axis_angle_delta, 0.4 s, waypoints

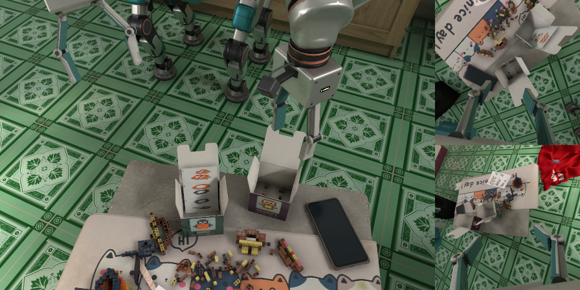R 686 96 310, 29 42 -86, 50 -83 -23, 118. L 639 473 236, 3 3 -100, -60 -80 -4, 77. Camera 1101 532 748, -58 -27 -77, -42 91 -1

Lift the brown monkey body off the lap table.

right position: 0.0 2.0 -0.3; rotation: 0.50 -0.55 0.66 19.8; gripper: 11.0
left position: 10.2 -2.0 -4.3; rotation: 0.07 -0.08 -0.99 18.2; gripper: 5.6
